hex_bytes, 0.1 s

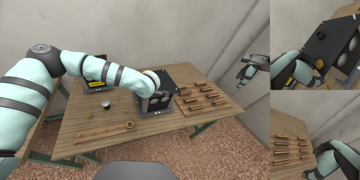R 434 272 299, 0 100 0, 60 0 80, 50, tips 13 8 105, 18 70 105, 3 71 105. L 44 398 324, 0 100 0, 4 0 -100, 32, tips 13 -17 105, 17 -63 106, 3 -61 105. Base. Head 2 42. Camera 1395, 0 74 67, 100 0 0

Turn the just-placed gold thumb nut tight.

7FA8058038008008005FE8008008008008008008008008008317D98017E57FC7BB97B800800800800800800800800800800800800800800
